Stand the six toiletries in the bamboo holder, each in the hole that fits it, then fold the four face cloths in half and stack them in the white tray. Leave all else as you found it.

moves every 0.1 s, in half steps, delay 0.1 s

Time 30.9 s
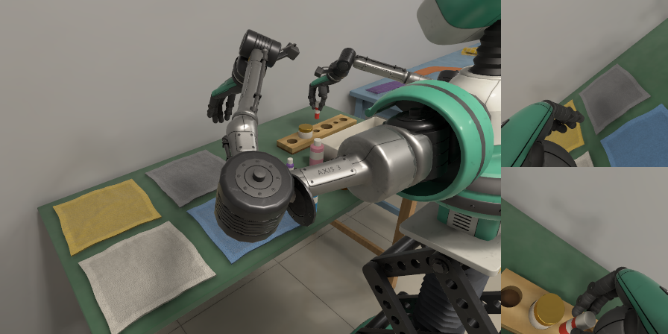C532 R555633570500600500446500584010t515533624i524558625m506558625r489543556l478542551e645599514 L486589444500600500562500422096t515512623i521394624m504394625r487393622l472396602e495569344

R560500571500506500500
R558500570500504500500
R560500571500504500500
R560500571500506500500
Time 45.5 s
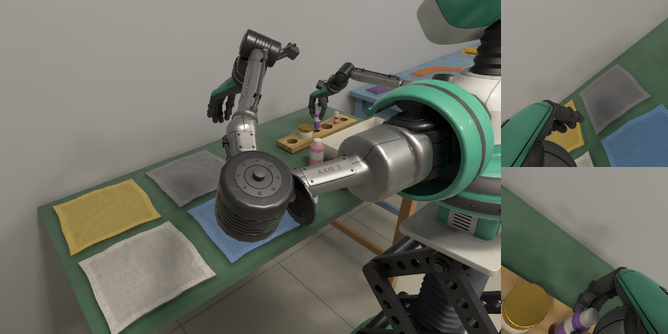C532 R557649583500600500442500581017t515530625i524562626m506562625r490543556l478542551e640601512 L486589444500600500562500422096t515512623i521394624m504394625r487393622l472396602e495569344

R500500500
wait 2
R498500499
R496502499
R496506499
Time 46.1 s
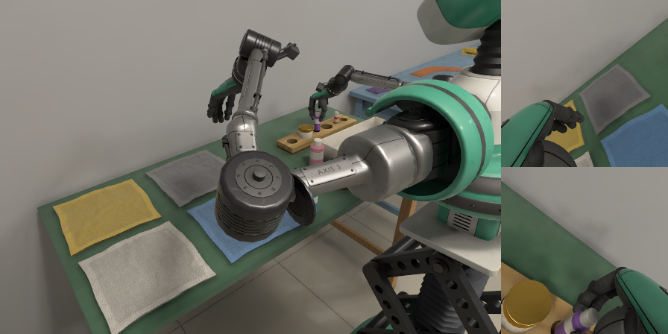C532 R557651583500600500442500582017t515530625i524562626m506562625r490543556l478542551e639602512 L486589444500600500562500422096t515512623i521394624m504394625r487393622l472396602e495569344

R498512499
R500518500
R500518500
R500518500
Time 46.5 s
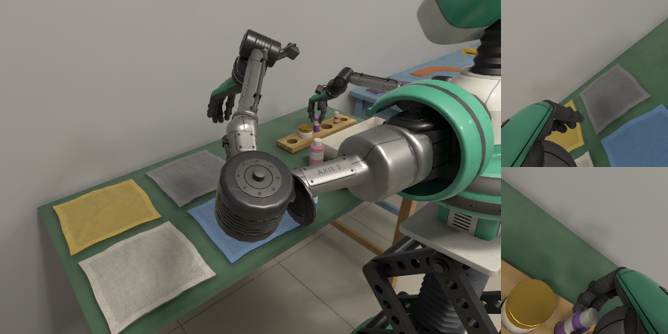C532 R556653583500600500442500581017t515530625i524562626m506562625r490543556l478542551e638602511 L486589444500600500562500422096t515512623i521394624m504394625r487393622l472396602e495569344

R501516498
R503510499
hold
hold
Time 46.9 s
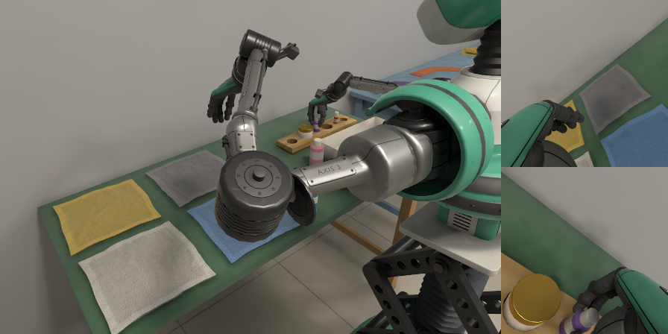C532 R556657583500600500442500581017t515530625i524562626m506562625r490543556l478542551e638603511 L486589444500600500562500422096t515512623i521394624m504394625r487393622l472396602e495569344

hold
Rt501508498i499494498m500498499
Rt500501500i500499500m500499500
Rt500499500i500501500m500501500
Rt500499500i500502500m500502500
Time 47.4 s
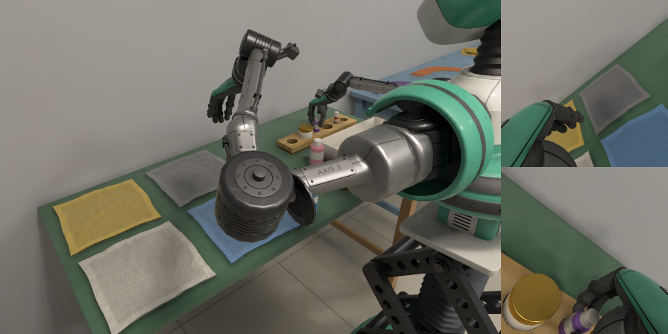C532 R557657583500600500442500581018t515529625i525562626m506562625r490543556l478542551e638603511 L486589444500600500562500422096t515512623i521394624m504394625r487393622l472396602e495569344

Rt500498500i500503500m500503500
Rt500498500i500503500m500503500
Rt500493499i499509499m500508500r500498504l500499503
Rt500488499i499513499m500513500
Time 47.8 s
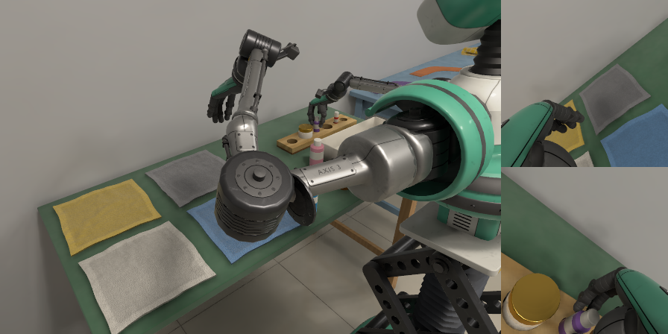C532 R557657583500600500442500581023t515527625i525565626m506564625r490543556l478542551e638603511 L486589444500600500562500422096t515512623i521394624m504394625r487393622l472396602e495569344

Rr500498507l501498506
Rm500507500r500500504l501499503
Rt500498500r500500504l500500502
Rl500500502
